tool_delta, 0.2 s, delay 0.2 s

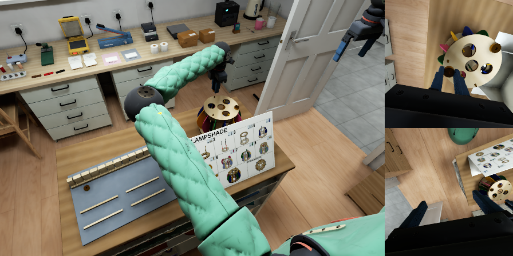R 603 435 746, 0 100 0, -95 0 -31, 110. L 142 734 897, 0 100 0, 39 0 -92, 23. Base. Camera 970, 2 76 65, 100 -3 0

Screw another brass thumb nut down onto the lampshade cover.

R500502499500500500500 L505498504501501497489 B500500500
